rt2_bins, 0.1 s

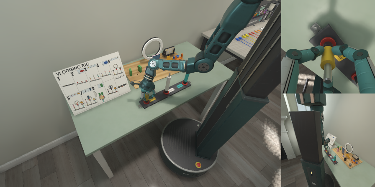R 418 41 67, -1 0 -100, -41 -91 0, 19, tips 0 -18 151, 15 9 151, -16 9 151. Base. Camera 303 674 846, 16 -64 -76, -97 -24 0

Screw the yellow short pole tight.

0 128 128 128 128 129 88 248 128 123 131 134 132 133 121 132 133 128 128 128
